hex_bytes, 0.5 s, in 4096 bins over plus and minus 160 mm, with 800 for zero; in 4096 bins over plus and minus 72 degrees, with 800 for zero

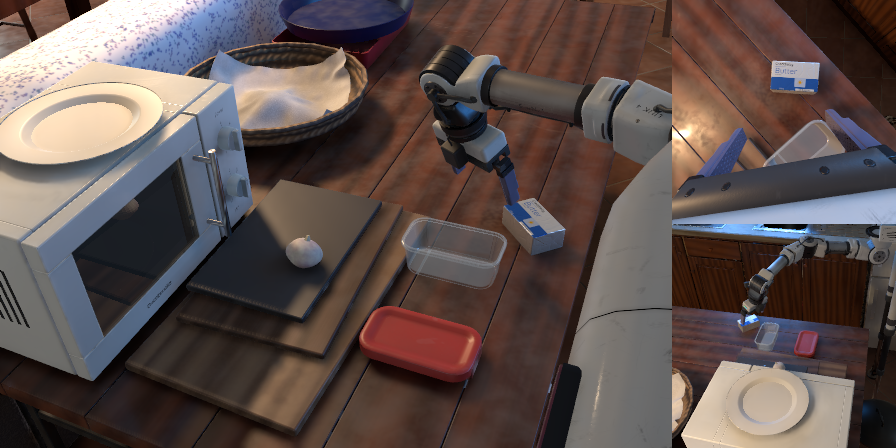R 197 645 935, 31 93 19, 57 -2 -82, 110. Camera 1561, -4 61 79, 100 6 0

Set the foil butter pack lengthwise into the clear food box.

A9793EB0477A7FE971000
